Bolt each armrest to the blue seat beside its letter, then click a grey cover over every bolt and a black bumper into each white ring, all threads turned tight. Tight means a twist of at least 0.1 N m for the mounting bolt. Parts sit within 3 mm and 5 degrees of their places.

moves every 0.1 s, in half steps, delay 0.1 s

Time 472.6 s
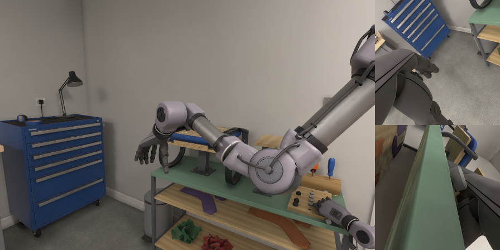C509 R665630473539512591414471541011t515527608i522562610m505544573r489540565l473538558e698556404 L474564424500600500563500422096t515512623i526395624m505394625r484394622l460398603e548540356

Rt500502500m500500501r500500501l500500501
hold
Rt501502500
hold
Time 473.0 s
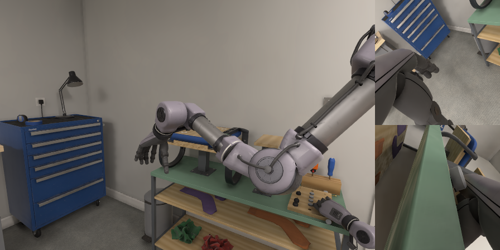C509 R665630473539512591414471541009t515529608i522562610m505544574r489540566l473538559e698556404 L474564424500600500563500422096t515512623i526395624m505394625r484394622l460398603e548540356

hold
hold
hold
R499500502497502503500t500497500i500503500
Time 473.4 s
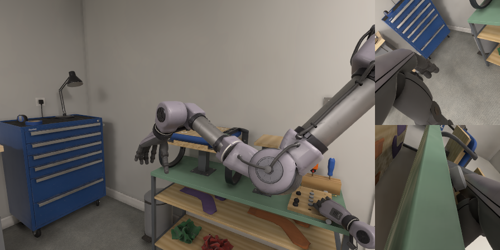C509 R665630473539512591414471541008t516530608i522562610m505544574r489540566l473538559e698556404 L474564424500600500563500422096t515512623i526395624m505394625r484394622l460398603e548540356

R500500504490502505500
R502500505482500508500t500496500
R504498506474500511500
R505498504469500514500t500501500
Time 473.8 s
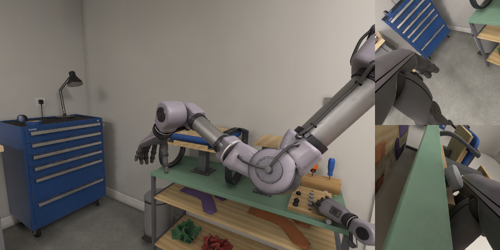C509 R665630474539523589415471544013t516526608i522565610m505544574r489540566l473538559e704554398 L474564424500600500563500422096t515512623i526395624m505394625r484394622l460398603e548540356

R503498503468500516500
R501498503468500516500
R501498503466500517500
R501498503466500517500
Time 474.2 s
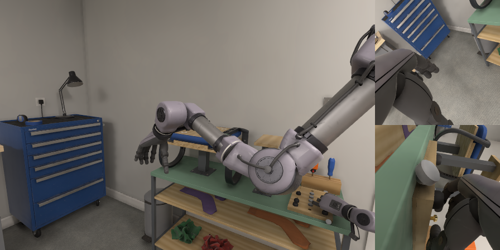C509 R665631475536547581418474551012t516528608i522565610m505544574r489540566l473538559e711550392 L474564424500600500563500422096t515512623i526395624m505394625r484394622l460398603e548540356

R501498503466500517500
R501498503466500515500
R501500503466500515500
R500500500466500515500
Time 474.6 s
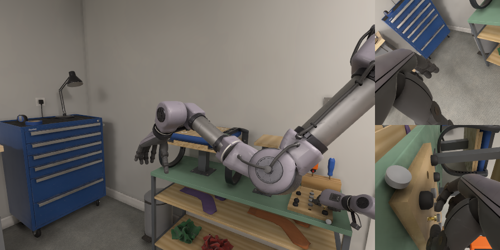C509 R665631475529570565421479558012t516528608i522565610m505544574r489540566l473538559e717548390 L474564424500600500563500422096t515512623i526395624m505394625r484394622l460398603e548540356

R501500503466500515500
R501500503468500516500
R501500503469500514500
R503498503474502511500
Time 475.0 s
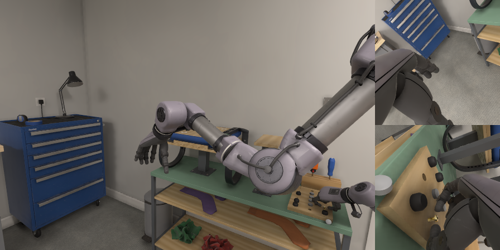C509 R665632474520586546423485562012t516528608i522565610m505544574r489540566l473538559e719547390 L474564425500600500563500422096t515512623i526395624m505394625r484394622l460398603e548540356

R499498502481502510500
R503498503487502506500
R506500502486502503500
R503504499481500505500
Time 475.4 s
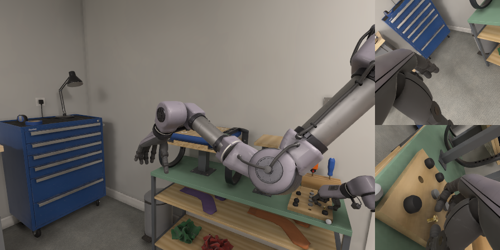C509 R666632475514593534424488564012t516528608i522565610m505544574r489540566l473538559e713547386 L474564424500600500563500422096t515512623i526395624m505394625r484394622l460398603e548540356

R495506496472500511500
R496502499469500514500
R498500499466498515500
R500500500470498512500
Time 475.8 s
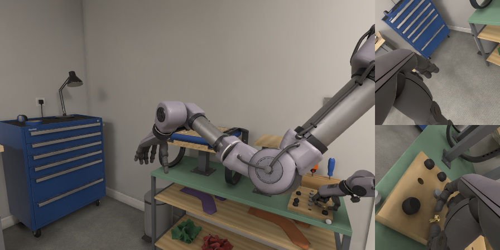C509 R665633474506599516425494566012t516528608i522565610m505544574r489540566l473538559e716548390 L474564424500600500563500422096t515512623i526395624m505394625r484394622l460398603e548540356

R500500500477500510500
R500500500484500507500
hold
hold
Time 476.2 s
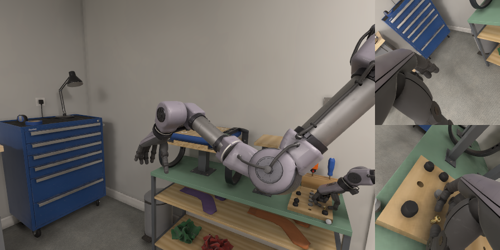C509 R665633473500600501424499566012t516528608i522565610m505544574r489540566l473538559e719548395 L474564424500600500563500422096t515512623i526395624m505394625r484394622l460398603e548540356

hold
hold
R500502500
hold
R498500499498502499500
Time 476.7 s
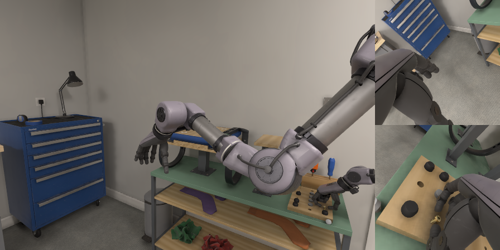C509 R665633473500600501425499566012t516528608i522565610m505544574r489540566l473538559e719548395 L474564425500600500563500422096t515512623i526395624m505394625r484394622l460398603e548540356

R499500502498502495500
R499502504497500492500
R499504504494500489500
R499502504494500489500
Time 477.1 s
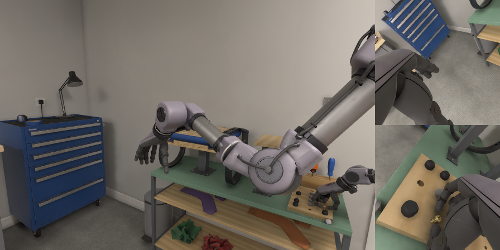C509 R664633473504600499425504566012t516528608i522565610m505544574r489540566l473538559e717549396 L474564424500600500563500422096t515512623i526395624m505394625r484394622l460398603e548540356

R499502504495500490500
hold
R499500502499500497500
R500500500
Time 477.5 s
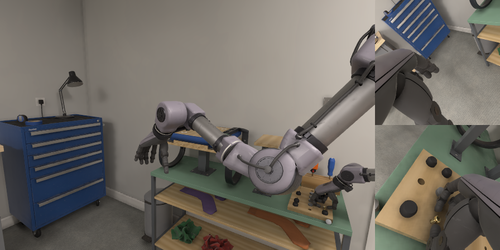C509 R664634474509599496425510566012t516528608i522565610m505544574r489540566l473538559e715550397 L474564424500600500563500422096t515512623i526395624m505394625r484394622l460398603e548540356

hold
Ri500499500
Rt500504500i500495500
Rt500505500
Ri500495500
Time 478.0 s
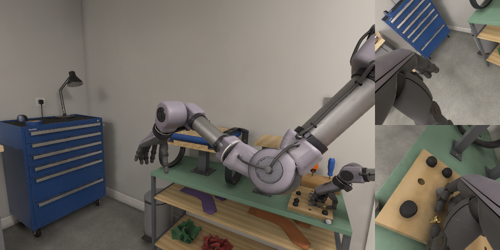C509 R664634474510599496425510566009t516529608i522562610m505544574r489540566l473538559e715551397 L474564424500600500563500422096t515512623i526395624m505394625r484394622l460398603e548540356

Rt500503500i500495500
Ri500495500
Rt500497500i500495500
Ri500494500
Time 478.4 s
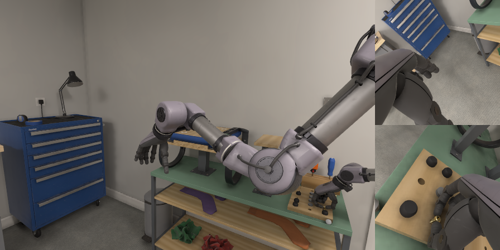C509 R664634474510599496425510566002t516533609i522556610m505544574r489540566l473538559e715551397 L474564424500600500563500422096t515512623i526395624m505394625r484394622l460398603e548540356

Rt500502499i500499499
Ri500499498m500500498r500500498l500500498
Rt500507498i500498498m500500497r500500497
Rt501504499m500500497l500500497
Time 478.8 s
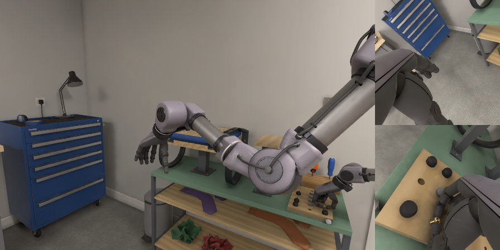C509 R664634474510599496425510566002t515532608i522554609m505544573r489540565l473538558e715551397 L474564424500600500563500422096t515512623i526395624m505394625r484394622l460398603e548540356

Rm500500497r500500497
Rm500500497r500501498l500501498
Rr500501498
R500498500
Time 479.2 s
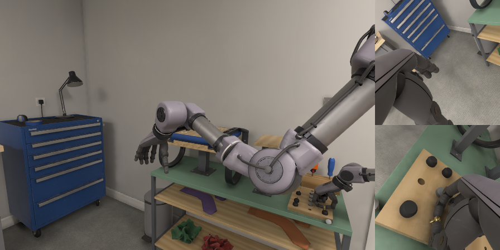C509 R664634474510599496425510566001t515533608i521554610m505544569r489541562l473538556e715551397 L474564424500600500563500422096t515512623i526395624m505394625r484394622l460398603e548540356

R500486500498500499500
R500470500
R498446506
R495426513
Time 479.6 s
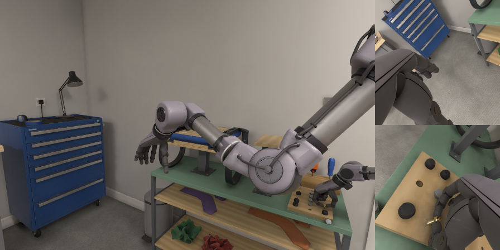C509 R664629474510599495426511566001t516533608i521554610m505544569r489541561l473539555e717550396 L474564425500600500563500422096t515512623i526395624m505394625r484394622l460398603e548540356

R490416532502500501500
R482416551504500500500
R477418564506498500500
R474424567506498500500
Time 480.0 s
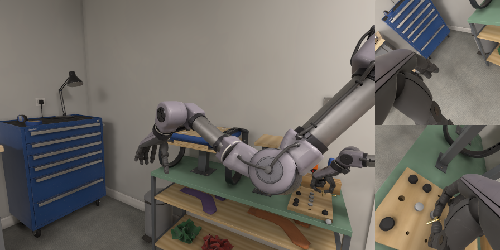C509 R662612482510599497425509566001t516533608i521554610m505544569r489541561l473539555e719550403 L474564424500600500563500422096t515512623i526395624m505394625r484394622l460398603e548540356

R474424567506498500500
R474424567506498500500
R473422569506498500500
R475424570508498501500
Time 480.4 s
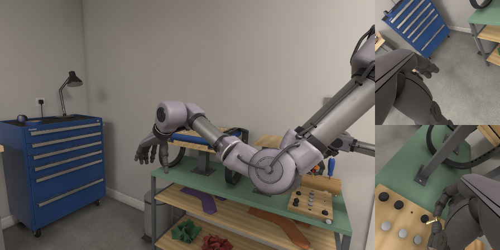C509 R656596496510600502424506565001t516533608i521554610m505544569r489541561l473539555e718552418 L474564424500600500563500422096t515512623i526395624m505394625r484394622l460398603e548540356

R476424568508498501500
R477424566506500500500
R477422566506500500500
R479422567508498501500
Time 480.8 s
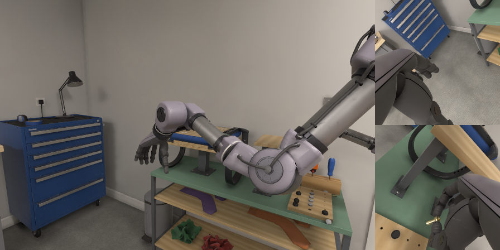C509 R651579511509599507424502565001t516533608i521554610m505544569r489541561l473539555e714552434 L474564424500600500563500422096t515512623i526395624m505394625r484394622l460398603e548540356

R479422567508498501500
R479424565508500501500
R481434555506500502500
R485446544504500501500
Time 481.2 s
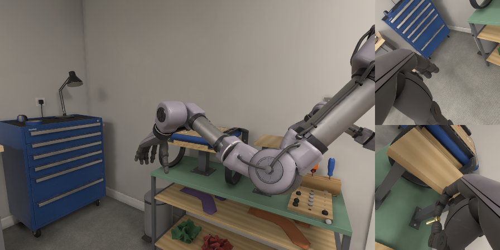C509 R646563525508599513423498564001t516533608i521554610m505544569r489541561l473539555e708549450 L474564425500600500563500422096t515512623i526395624m505394625r484394622l460398603e548540356

R492468527
hold
R500500500
hold
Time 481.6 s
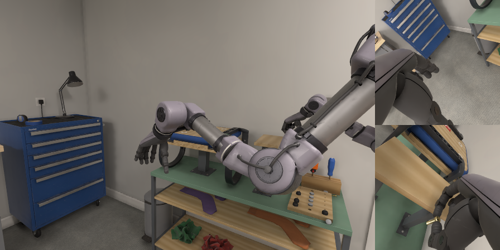C509 R644557530508599514423497564001t516533608i521554610m505544569r489541561l473539555e706548454 L474564425500600500563500422096t515512623i526395624m505394625r484394622l460398603e548540356

hold
R500492500e503492499 L500492500e500492500
R501478498e503478499 L500478500e500478500
R500460500e502464501 L500460500e500462500
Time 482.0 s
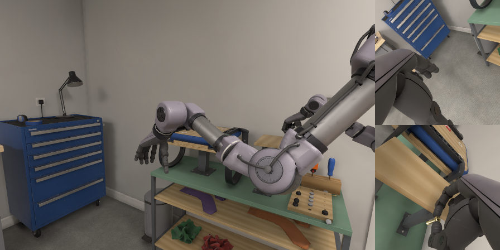C509 R645556529507599514423497564001t516533608i521554610m505544569r489541561l473539555e706546454 L474563424500600500563500422096t515512623i526395624m505394625r484394622l460398603e548538356

R500450500e501456503 L500448500e497456501
R500446500e500454504 L500446500e497454501
R500454500e500456500 L500454500e499456502
R500458500e501458498 L500460500e500456500
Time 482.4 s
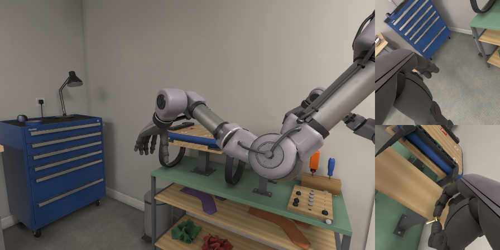C509 R645546529508599514423497564001t516533608i521554610m505544569r489541561l473539555e707537455 L474552424500600500563500422096t515512623i526395624m505394625r484394622l460398603e547529356

R500466500e500458494 L500466500e502458501
R500480500e498472493 L500482500e504470500
hold
hold
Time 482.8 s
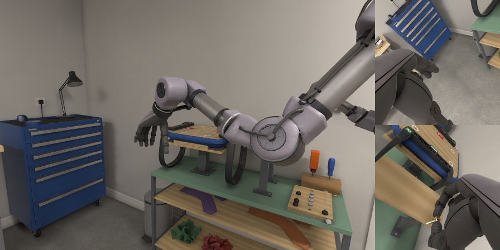C509 R644540529508599514423497564001t516533608i521554610m505544569r489541561l473539555e706530454 L474547425500600500563500422096t515512623i526395624m505394625r484394622l460398603e548523356

hold
hold
hold
R500500500 L500498500 B503502499
B509507498
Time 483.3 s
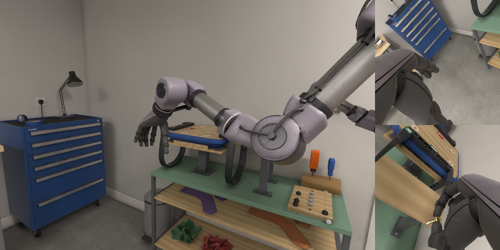C509 R645540529508599514423497564001t516533608i521554610m505544569r489541561l473539555e706531454 L474547424500600500563500422096t515512623i526395624m505394625r484394622l460398603e547523356

B517514497
B526521496
B534527494
B541533492
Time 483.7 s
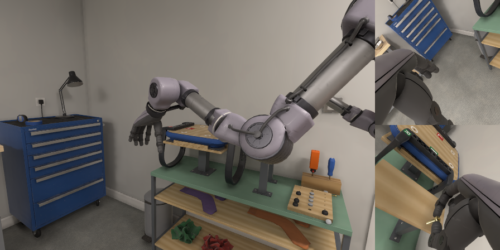C509 R636540532508599514424497565001t516533608i521554610m505544569r489541561l473539555e695531456 L464547428500600500562500421096t515512623i526395624m505394625r484394622l460398603e535523360

B545536491
B550540490
B553542490
B554543490
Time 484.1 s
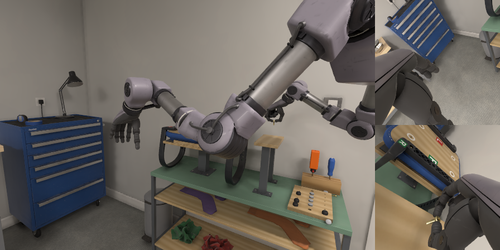C509 R616540538508599514426497567001t516533608i521554610m505544569r489541561l473539555e671531460 L441547439500600500560500420096t515512623i526395624m505394625r484394622l460398603e509523369

B554543490
B554543490
B551540490
B546537491
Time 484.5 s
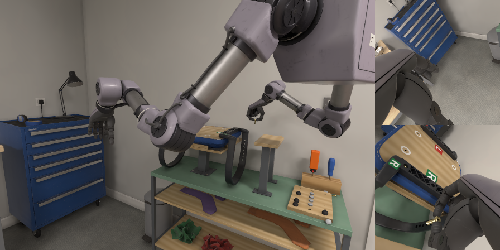C509 R591540545508599513428497569001t516533608i521554610m505544569r489541561l473539555e646531466 L414546452500600500557501418096t515512623i526395624m505394625r484394622l460398603e481523380

B542534492
B536529493
B528522495
B521517496
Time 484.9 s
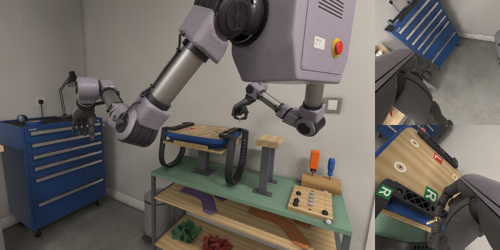C509 R574540551509599513429497571001t516533608i521554610m505544569r489541561l473539555e628531471 L395546462500600500555500417096t515512623i526395624m505394625r484394622l460398603e461523388

B512510498
hold
hold
hold
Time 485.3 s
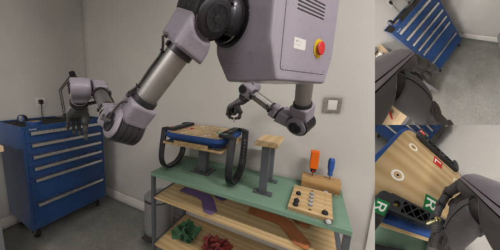C509 R570540553509599513430497571001t516533608i521554610m505544569r489541561l473539555e625531472 L390546465500600500555500416096t515512623i526395624m505394625r484394622l460398603e457523390

hold
hold
hold
R499504513
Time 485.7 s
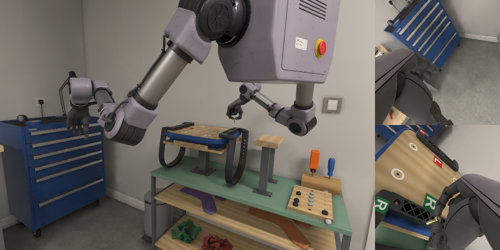C509 R570540553509599513430497571001t516533608i521554610m505544569r489541561l473539555e625531472 L390547464500600500555500416096t515512623i526395624m505394625r484394622l460398603e457523389

R499510530503500499500
R498518551507502498500
R496526565509502499500
R497534574511502500500
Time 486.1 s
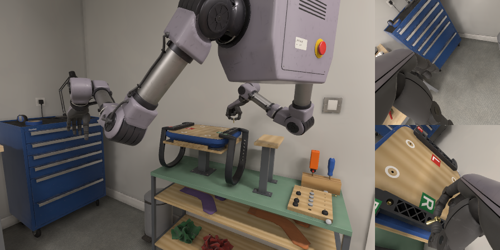C509 R570543560510598516430495571001t516533608i521554610m505544569r489541561l473539555e620530475 L390547465500600500555500416096t515512623i526395624m505394625r484394622l460398603e457523390

R496538571510502502500
R498540544
R500538517
R501524503
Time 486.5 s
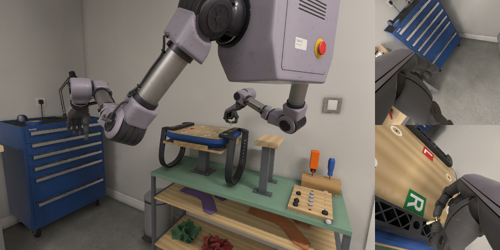C509 R569551572509598520431492572001t516533608i521554610m505544569r489541561l473539555e616530477 L390546465500600500555500416096t515512623i526395624m505394625r484394622l460398603e457523390

R500510500
hold
hold
hold
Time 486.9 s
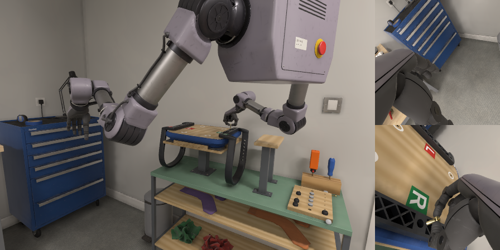C509 R569553572509597520431491572001t516533608i521554610m505544569r489541561l473539555e616530476 L390547465500600500555500416096t515512623i526395624m505394625r484394622l460398603e457523390

R497508492503500497500
R492518486502500494500
R494528487
R498528495
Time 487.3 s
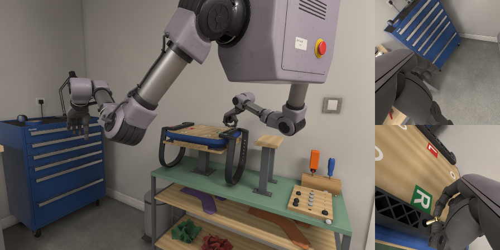C509 R568556570511597521431492572001t516533608i521554610m505544569r489541561l473539555e614532474 L390546464500600500555500416096t515512623i526395624m505394625r484394622l460398603e457523390

R502520501
R499510502
R499506504
Ri500498500
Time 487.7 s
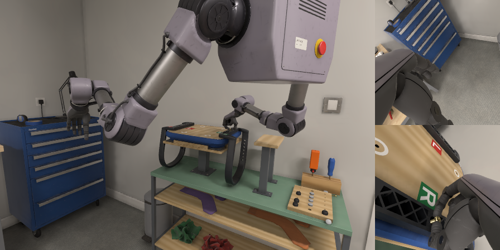C509 R568559571511597521431492572001t516533608i521554610m505544569r489541561l473539555e613533473 L390546465500600500555500416096t515512623i526395624m505394625r484394622l460398603e457523390

R500502500t500501500i500499500
R500502500t500499500i500500499
Ri500501499
Rt500499500
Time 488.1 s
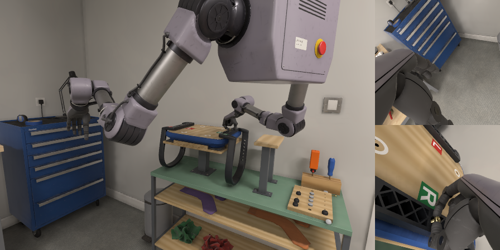C509 R568560571511597521431492572003t515532609i522555610m505544569r489541561l473539555e613533473 L390547465500600500555500416096t515512623i526395624m505394625r484394622l460398603e457523390

Rt500499500i500501500
Rt500497500i500503500
Rt500495500i500507500m500500502r500500502l500500501
Rt500497500m500500504r500499503l500499503
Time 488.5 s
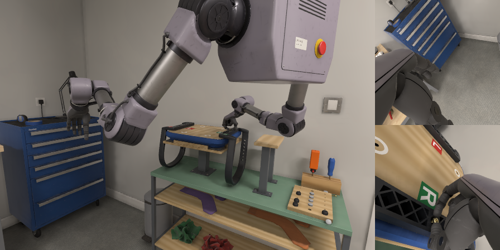C509 R568560571511597521431492572007t515529609i522558610m505544569r489541561l473539555e613533473 L390547465500600500555500416096t515512623i526395624m505394625r484394622l460398603e457523390

Rt500499500m500500504r500499504
Rt500502500m500500503l500499503
Rm500500502r500500502
Rt500502500
hold
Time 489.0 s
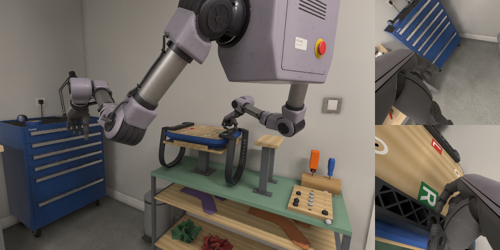C509 R568560571511597521431492572008t515530609i522562610m505543574r489540566l473537559e613533473 L390547465500600500555500416096t515512623i526395624m505394625r484394622l460398603e457523390

hold
R500486500
R500470500
R500456500
R500454500
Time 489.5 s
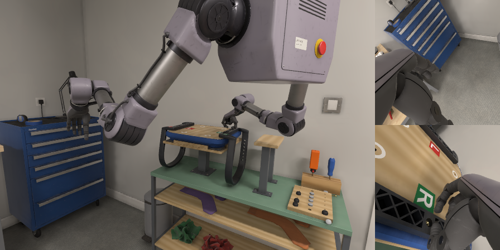C509 R568555571511597521431492572008t515530609i522562610m505543574r489540566l473537559e614532474 L390547465500600500555500416096t515512623i526395624m505394625r484394622l460398603e457523390

R502468501
hold
hold
R498500499
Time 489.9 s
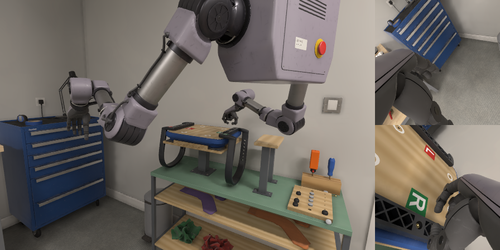C509 R569551571511597521431492572008t515530609i522562610m505543574r489540566l473537559e614531476 L390547465500600500555500416096t515512623i526395624m505394625r484394622l460398603e457523390

Ri500501500
Rt512505503i501509504m500500506r500500502
Rt534522500i503532510m500510532r500499516l500499506
Rt545540489i506564499m500553551r499525547l499507528
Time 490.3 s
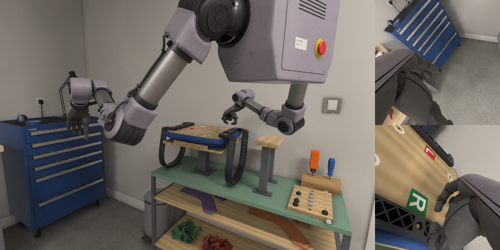C509 R568550571511597521431492572008t530536612i523574616m505543585r489539570l473537561e614531476 L390547465500600500555500416096t515512623i526395624m505394625r484394622l460398603e457523390

Rt536554474i507566485m500597529r494576547l492543544
Rt506555466i505546477m500598494r492597518l484579523
Rt492536475r492580483l484576496
Rt488518487i501504496m500511492r497529486l492537487
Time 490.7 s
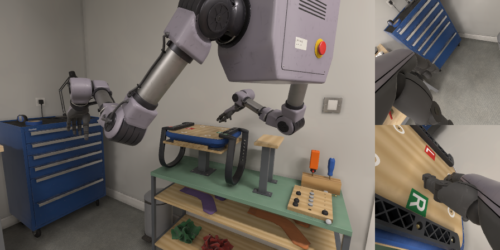C509 R568550571511597521431492572032t562598578i530641599m505649607r481632609l459608598e614531476 L390546465500600500555500416096t515512623i526395624m505394625r484394622l460398603e457523390

Rt494503499i499496505m500494505r499506495l498508494
Rt496493509i498486514m500449521r503473516l502493506
Rt491485515i498480516m500406497r507422509l509457513
Rt482480516i498480514m500406457r508403469l516425490
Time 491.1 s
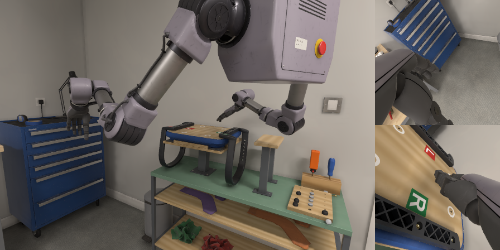C509 R568550571511597521431492572002t553596584i529629611m505595626r484606620l460603600e614531476 L390547465500600500555500416096t515512623i526395624m505394625r484394622l460398603e457523390

Rt480483510i498486508m500444442r505430443l514432459
Rt487490505i499491505m500485461r501476448l507464455
Rt495495503i499492504l501493474
Rt497498501m500500493r500502493
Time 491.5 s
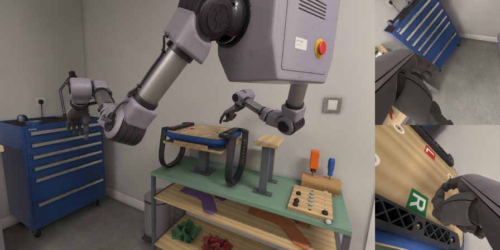C509 R568550571511597521431492572000t535579595i527613620m505539569r489537561l473535560e614531476 L390547465500600500555500416096t515512623i526395624m505394625r484394622l460398603e457523390

R503500499r500501497l500501495
R516498493501506498500
R529496486501514498500l500501497
R550492476501524498500
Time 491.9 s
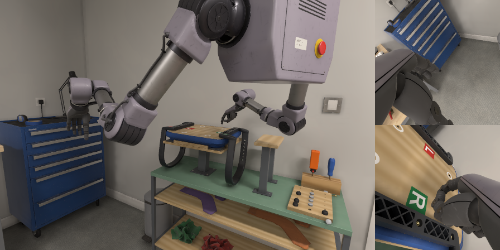C509 R571550569513597521434493575000t532578595i526610621m505540564r489538559l473536555e617531474 L390546465500600500555500416096t515512623i526395624m505394625r484394622l460398603e457523390

R568490468501532498500
R579490462501536496500
R580492460501538496500
R582492459504540495500
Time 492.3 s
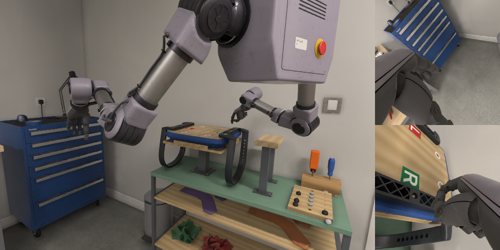C509 R587548562520596518455493589000t532578595i526610621m505540564r489538559l473536555e631530468 L390546465500600500555500416096t515512623i526395624m505394625r484394622l460398603e457523390

R580494460502540494500
R580496460502538494500
R578498459502538494500
R579500457502540494500
